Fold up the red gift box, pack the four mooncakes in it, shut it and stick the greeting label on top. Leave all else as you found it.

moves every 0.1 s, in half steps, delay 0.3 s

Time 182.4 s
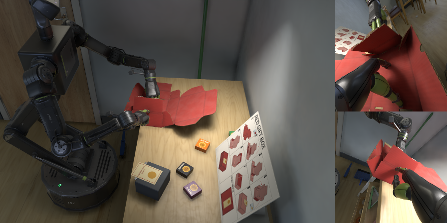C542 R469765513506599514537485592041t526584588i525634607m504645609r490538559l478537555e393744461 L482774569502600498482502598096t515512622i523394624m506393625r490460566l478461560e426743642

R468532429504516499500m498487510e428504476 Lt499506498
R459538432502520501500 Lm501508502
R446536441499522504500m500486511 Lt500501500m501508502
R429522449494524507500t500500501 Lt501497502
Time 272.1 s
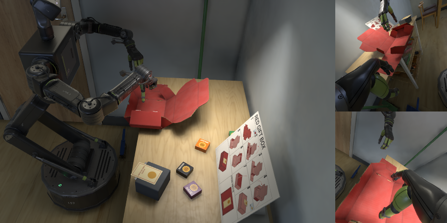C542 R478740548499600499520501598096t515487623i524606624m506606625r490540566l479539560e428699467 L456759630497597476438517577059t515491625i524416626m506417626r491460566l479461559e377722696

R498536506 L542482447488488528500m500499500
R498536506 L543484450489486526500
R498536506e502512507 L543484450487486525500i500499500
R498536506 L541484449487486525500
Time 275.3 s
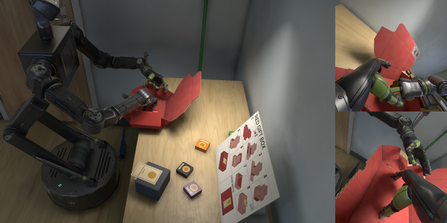C542 R478774552502600502519498598096t515487623i524606624m507604624r490540566l479539560e426717472 L487751577489511401401486509096t515512623i523394624m508393625r491460566l479461559e399758655

Rm498506501 L487520503500500494500m496499500
Rt501502501 L496518501498500491500
Rt501502501 L499516502499500496500l500501501
Rm498506501 Lm496498500
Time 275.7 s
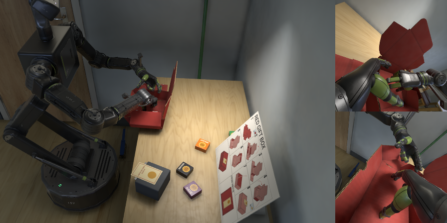C542 R478774552502600502519497598096t515488623i524606624m507605625r490540566l479539560e426717472 L479754578490511401401486509096t515512623i523394624m508395625r491460566l479461559e391760657

L502510501499502502500
Rt502502500 Lm495498500
Rm498507500
Rt502503500 L504508499
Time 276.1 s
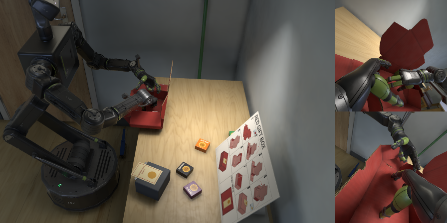C542 R478774551502600503519497598096t515488623i524606624m506605626r490540566l479539560e426717472 L478755578490512401401493509096t515512623i523394624m508394626r491460566l479461559e389761656

Rt502504501
Rt502504501 Lm496498499
hold
Rm498507500 Lm496497499
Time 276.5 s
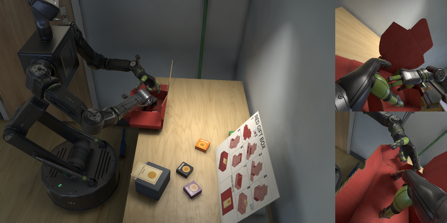C542 R478774551502600502519497598096t515488622i524606624m507606626r490540566l479539560e426717472 L478755578490512401401493509096t515512623i523394624m507394626r491460566l479461560e390761656

hold
hold
Rm498507499 Lm496497499
Lm496496499
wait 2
Rm498503500
Rm499503501
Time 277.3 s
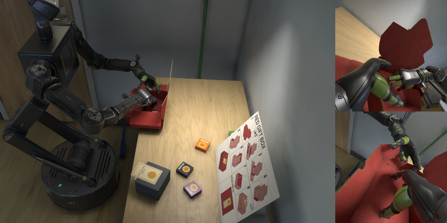C542 R478774551502600501519498598096t515488622i524606624m506609625r490540566l479539560e426717472 L478755578490512401401493509096t515512623i523394624m506394625r491460566l479461560e390761656

Rm499502501 Ll500500501
Lm496498499
Rt502504501
Rm499501501
hold
Rm499500502
Ll500499500
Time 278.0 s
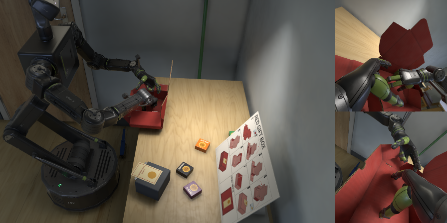C542 R478774551502600502519498598096t515488622i524606624m506608625r490540566l479539560e427717472 L478755578490512401401493509096t515512623i523394624m506394625r491460566l479461560e390761656

Rm499499502
hold
Ll500500499
Rm499499501 Lm496498500
Rm499498501 L504510501498500506500l500501500
hold
Rm499498502
hold
Rm499497502
hold
hold
Rm499497502
hold
Rt501504501m499496502 Lm496499499
hold
hold
hold
Rm500495502 Lm496497500
hold
Rt501505501
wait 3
Rm499494502
hold
Ll500500499
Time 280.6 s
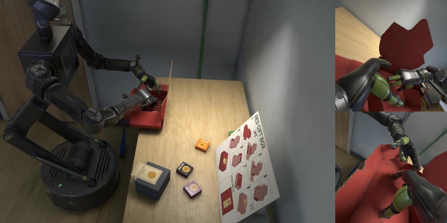C542 R478774552502600502519498598096t515488622i524606624m506607625r490540566l479539560e427717472 L478755578490511401401493509096t515512623i523394624m506394626r491460566l479461560e389761656

hold
L502508501
L508500500500500508500
L518490501501500513500m496498499l500501500
L527482501501500513500m496498499l500500501e534480514
Rt500504501m500494503 L534476503501500513500e540478513
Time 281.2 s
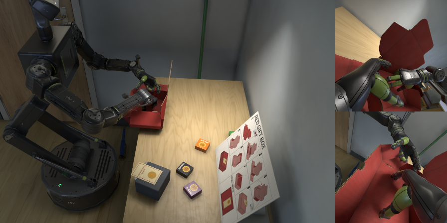C542 R478774552502600502519498598096t515488622i524606624m506607625r490540566l479539560e427717472 L478755578490511401401492509096t515512623i523394624m506394626r491460566l479461559e389761656

L542474507501502511500
L547476509505504504500
L544480514513512491500m502501500
Rm499494502 L537484525524522482500m504502500
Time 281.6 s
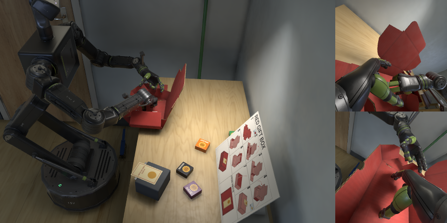C542 R478774552502600502519498598096t516488622i524606624m506607625r490540566l479539560e427717472 L484750578490511401402485509096t515512623i523394624m503392625r491460566l479461560e395758658

L528488533533530472500
L520490539539536465500m502501501
L516492540543540464500
L514492537544540462500
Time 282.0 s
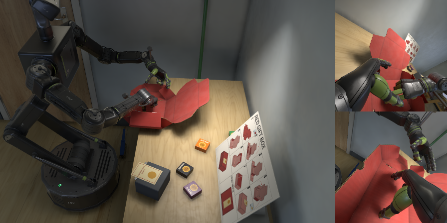C542 R478774552502600502519497598096t516488622i524606624m507606626r490540566l479539560e426717472 L492747583479525405402492519096t515512623i523394624m505393625r491460566l479461560e407752658

Rt499505501m499495502 L513492535544540462500
L513494537544540462500
L513492537542540462500
L511494534541540464500
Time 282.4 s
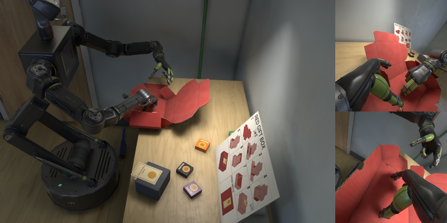C542 R478774552502600502519497598096t516487622i524606624m507606625r490540566l479539560e426717472 L495747592466560428412507547096t515512623i523394624m506393625r491460566l479461560e419741659

L509494534543540464500
Rt498504500 L509496534544540462500
L509496534542538462500
L507496533541538464500
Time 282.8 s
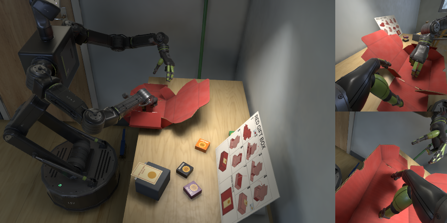C542 R478774552502600502519497598096t516488622i524606624m507606625r490540566l479539560e426717472 L497746601470587462433509574096t515512623i523394624m506393626r491460566l479461560e428730659

Rm498495502 L505498528533532472500
L503500519522522479500
L501500511513512489500
hold
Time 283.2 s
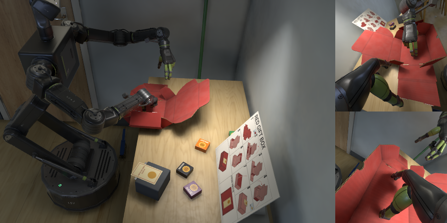C542 R478774552502600502519498598096t515488622i524606624m507606625r490540566l479539560e426717472 L500746610490600498459498591096t515512623i523394624m506393626r491460566l479461560e432722660

Rt499504501 L501500498500500500500
hold
hold
L500498500
Rm499496502 L502498501
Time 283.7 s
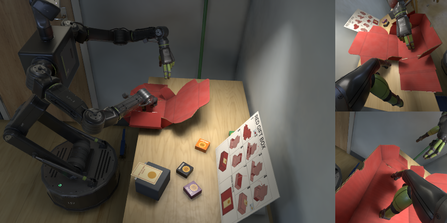C542 R478774552502600502519498598096t515488622i524606624m506606625r490540566l479539560e426717472 L500746612497600507465493594096t515512623i523394624m506393626r491460566l479461560e433720661

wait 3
Lt500483502i499490495m498486496r499502495l500501495
Lt499472503i500492496
Lt497470503i500491496m498486496r500502495l501501496
Rm499497501 Lt500468498i501489494m499487495r500501497
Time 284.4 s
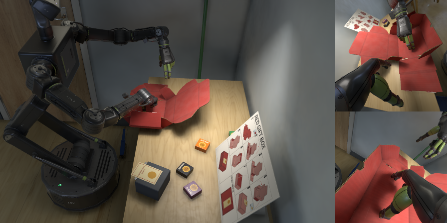C542 R478774552502600502519498598096t515488622i524606624m506606625r490540566l479539560e426717472 L500746612497600507465493594096t515512623i523394624m506393626r491460566l479461560e433720661

Lt503467493i501490494m500489495
Lt505468491m500491496
Lt506470486i501491494m500494497r500500499
Rm499497502 L500500500t506473483i501490493m500495499
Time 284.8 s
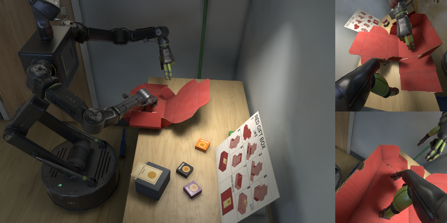C542 R478774552501600502519498598096t515488622i524606624m506606625r490540566l479539560e427717472 L500746612497600507465493594085t513479626i523382618m504376621r490462560l479462555e433720661

Lt506476480i501492494m500496499
Rm499497503 Lt505480479i501495496m500496498
Lt504484483i500497497m500497498
hold
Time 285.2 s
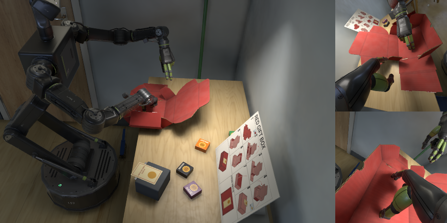C542 R478774552501600502519498598096t515489622i524606624m506606625r490540566l479539560e427717472 L500746612497600507465493594054t521436608i525368609m504364616r490462559l479462555e433720661

Lt502496495i500498498
Li501497497
Lt500500498
Lt500500499
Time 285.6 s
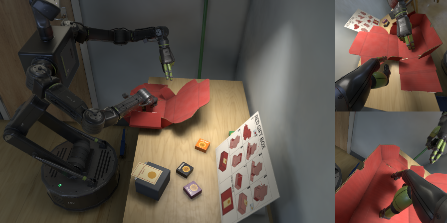C542 R478774552502600502519498598096t515489622i524606624m506606625r490540566l479539560e426717472 L500746612497600507465493594039t525418590i525366607m504361614r490462559l479462555e433720661

Li500497497
hold
Rt500503501
hold
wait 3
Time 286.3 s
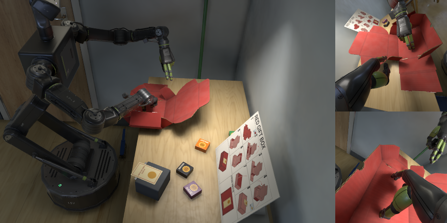C542 R478774552502600502519497598096t515488622i524606624m506606626r490540566l479539560e426717472 L500746612497600507465493594038t526416587i525365606m504361614r490462559l479462555e433720661

Rm498498501
Lt500500501
hold
Lt500500501
Lt500500501
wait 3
Rm499498502
hold
hold
L499520498
L497544495498498499500
L496560493
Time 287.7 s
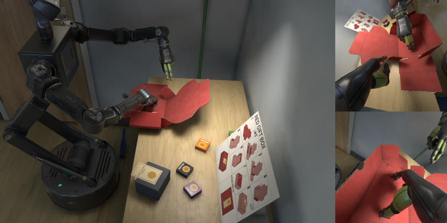C542 R478774552501600502519498598096t515489622i524606624m506606625r490540566l479539560e427717472 L500746612497600507465493594039t526417589i525364606m504361614r490462559l479462555e433720661

L497560489498498499500i500499499
Rm499499502 L490546476502496501500
L485526465506494502500
L481504449510492503500
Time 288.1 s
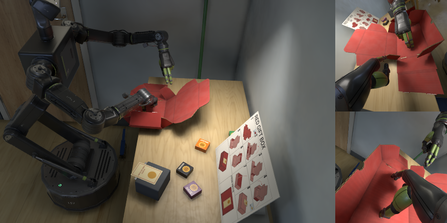C542 R478774552501600502519498598096t515489622i524606624m506606625r490540566l479539560e427717472 L500754611497600506464494593039t526417589i525364606m504361614r490462559l479462555e431724661

Rm498499502 L480492438511488505500
L486496432511484505500i501496496
Rt499503500 L496506432511482505500
L505516439509480505500i501496496
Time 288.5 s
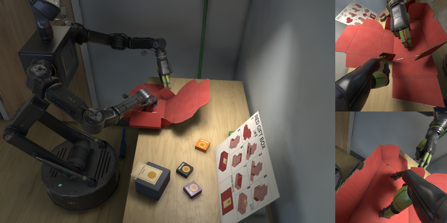C542 R478774552502600502519498598096t515489622i524606624m506606625r490540566l479539560e427717472 L496761602495599511460488591039t526417589i525365606m504361614r490462559l479462555e431728656

L512522449505482504500i500501500m501498499
L510520465504488501500i499502502m502497499
L507512483502494501500i499504503m502497498
Rm499498501 L504504495
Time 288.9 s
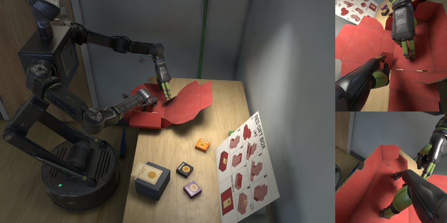C542 R478774552502600502519498598096t515489622i524606624m506607626r490540566l479539560e427717472 L495762590490598516449481584040t526417589i526361602m504361614r490462559l479462555e435728649

Rt500503501 Lm500500499
L500498506500502500500m498502500
L498494516498506499500i500500501m497503501
L494484538497512497500m496505503e489492539
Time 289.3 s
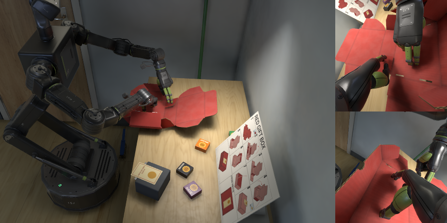C542 R478774552502600502519498598096t515489622i524606624m506607626r490540566l479539560e427717472 L497765585488598517444479580039t526417589i525365606m506359613r490462559l479462555e436729644

L490476559495518496500m496504503
L495474576491520495500m498503503
L505478580488520497500i500499499m501499500
L513474572488516497500m503497499
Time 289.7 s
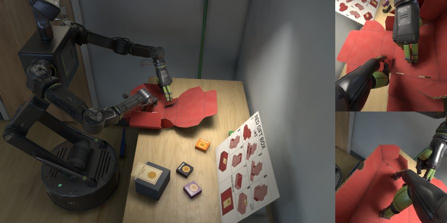C542 R478774552501600502519498598096t515489622i524606624m506606625r490540566l479539560e427717472 L496763588490598517448480583038t526417589i525365606m503362614r490462559l479462555e435728648

L515464556488512497500m503497498
L505446533493506496500
L487436515i500498498
Rm498498502 L457452511500500500500
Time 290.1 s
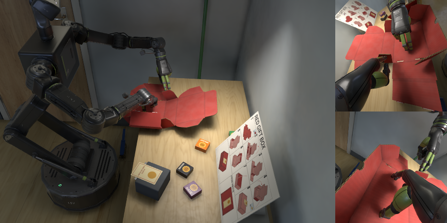C542 R478774552501600502519498598096t515489622i524606624m506606625r490540566l479539560e427717472 L497758604495599510460489591038t526417589i525365606m502363615r490462559l479462555e431726659

L428474513499502502500
L404496517498502501500
L393506518
L391510517498502501500
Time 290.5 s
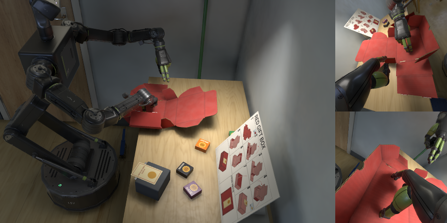C542 R478774552501600502519498598096t515489622i524606624m506606625r490540566l479539560e427717472 L494746609498600507462493592039t526417589i525365606m504361614r490462559l479462555e429723665

L398514515
L424530512
L452546507
L479558502499502502500
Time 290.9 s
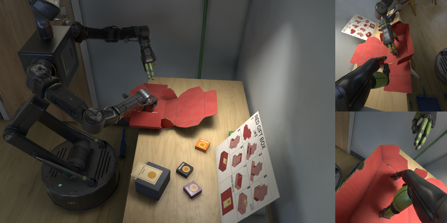C542 R478774552502600502519498598096t515489622i524606624m506606625r490540566l479539560e427717472 L471746613498600506464494593039t526417589i525365606m504361614r490462559l479462555e414725678

L497560495
L514546481504504501500
L524524465508506502500
Rm499499502 L531502450513510504500
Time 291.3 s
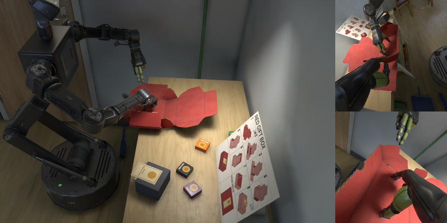C542 R478774552502600502519498598096t515489622i524606624m506606625r490540566l479539560e427717472 L459757615498600506465494593039t526417589i525365606m504361614r490462559l479462555e403728685

L529490442517514505500
L514488435519514505500i501496496
L495494436519514505500
L476502444517512505500i502496496
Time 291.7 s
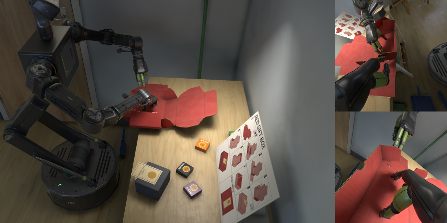C542 R478774552502600502519498598096t515489622i524606624m506606625r490540566l479539560e426717472 L464761607496599513471486595039t526417589i525365606m504361614r490462559l479462555e415732674

L467506453514508502500i502496496
Rt501503500m499498501 L475506470510504501500i502496496
L487504486506502502500
L495502496
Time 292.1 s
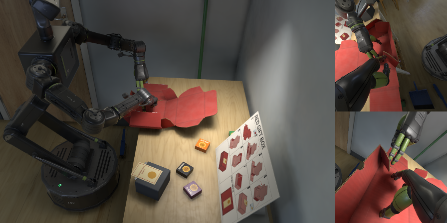C542 R478774552501600502519498598096t515489622i524606624m506607625r490540566l479539560e427717472 L463761595494596526480474594040t526417589i525361603m504361614r490462559l479462555e424732664

Rm499498502
L503498505498500499500
L510496515494498498500t500500501i501499499
L523494536488494499500
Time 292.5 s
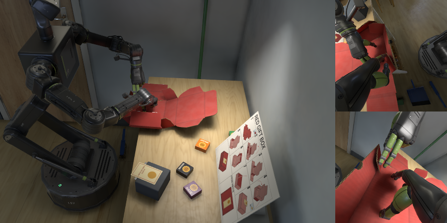C542 R478774552501600502519498598096t515489622i524606624m506607625r490540566l479539560e427717472 L459762591494595531482469593042t526416589i527358599m504361614r490462559l479462555e426733660

Rm499497502 L532492557484490498500i501499499
L526490570481488495500t500500501
L512490576479486494500
Rt500503501 L499494564483488495500i500500499
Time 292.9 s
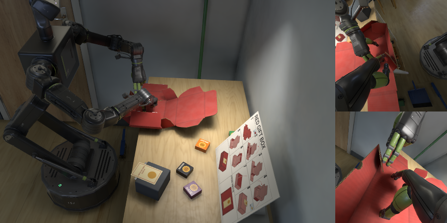C542 R478774552501600502519498598096t515489622i524606624m507607625r490540566l479539560e427717472 L462761596494597525479475594042t526417589i527357598m504361614r490462559l479462555e422732667

L491496545488492497500
Rm499497502 L494498523
L500500506500498500500
hold
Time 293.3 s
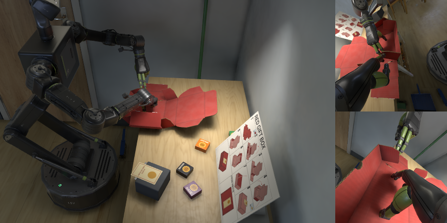C542 R478774552502600502519498598096t516489622i524606624m507607625r490540566l479539560e426717472 L464759609497599512470488595043t526417590i528357598m504361614r490462559l479462555e412730677

hold
hold
hold
Lt500500499
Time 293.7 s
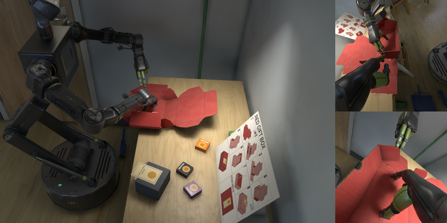C542 R478774552502600502519498598096t515489622i524606624m506606625r490540566l479539560e426717472 L463759612497599510468490594041t526417590i527359600m504361614r490462559l479462555e409729680

L500502500
Rm498497501
hold
L502500499
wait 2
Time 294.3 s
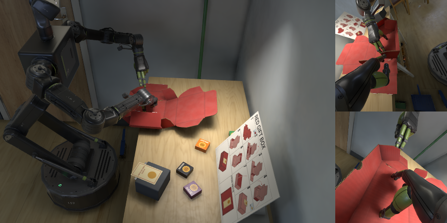C542 R478774552502600502519498598096t515489622i524606624m506606625r490540566l479539560e427717472 L463759612497599510468490594041t526417589i527359600m504361614r490462559l479462555e409729680

hold
Rm499497502
hold
hold
hold
Rm499497503
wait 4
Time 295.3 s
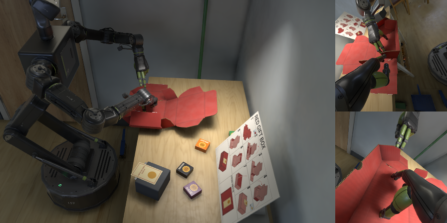C542 R478774552502600502519498598096t515489622i524606624m506606625r490540566l479539560e427717472 L463759612497599510468490594041t526417589i527359600m504361614r490462559l479462555e409729680

Rm499498502
hold
hold
Rm499498501
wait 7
L514492496489486511500t494528525i498528519m502542512r500498506l500500503
L528486489478470525500t489576537i497536524m502534512
L537482486472460534500t491579531i497528518m502523506r500498505
